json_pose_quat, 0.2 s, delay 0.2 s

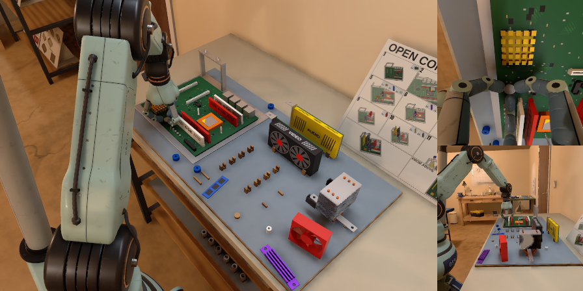R 330 395 27, 0 1 -100, 86 -50 0, 19, tips 0 -19 132, 14 8 132, -15 9 132. Base. Camera -29 -344 726, 42 56 -71, 78 -63 -4
{"arm": {"position": [0.330, 0.395, 0.027], "rotation": [0.002, -0.867, -0.499, -0.004], "gripper": 0.019, "thumb": [0.000, -0.019, 0.132], "index": [0.014, 0.008, 0.132], "middle": [-0.015, 0.009, 0.132]}, "base": [0.000, 0.000, 0.000]}

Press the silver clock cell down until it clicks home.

{"arm": {"position": [0.330, 0.395, 0.034], "gripper": 0.021, "index": [0.016, 0.009, 0.132], "middle": [-0.016, 0.010, 0.132]}}
